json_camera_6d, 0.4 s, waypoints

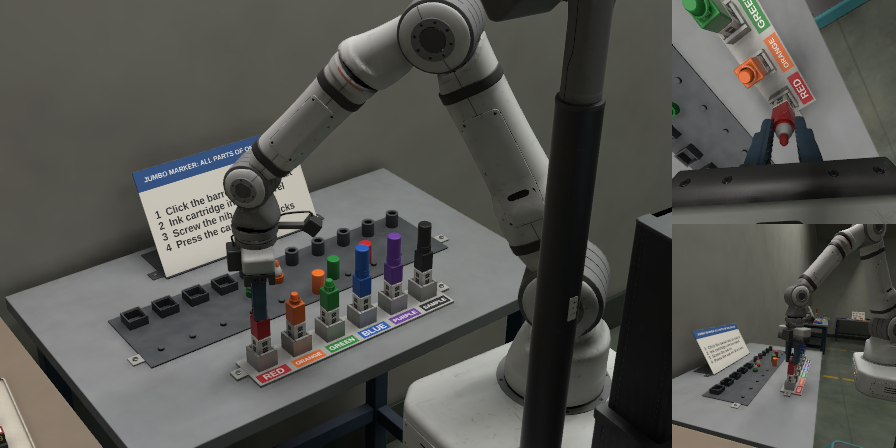R -120 129 1643, 1 87 49, 14 49 -86, 24. Base. Camera 1036, -1 -87 -49
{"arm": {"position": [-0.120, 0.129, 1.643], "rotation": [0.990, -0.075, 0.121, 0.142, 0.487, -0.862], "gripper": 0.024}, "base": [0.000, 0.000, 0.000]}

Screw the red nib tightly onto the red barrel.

{"arm": {"position": [-0.121, 0.130, 1.644], "rotation": [0.993, 0.052, -0.105, -0.117, 0.493, -0.862], "gripper": 0.017}, "base": [0.000, 0.000, 0.000]}
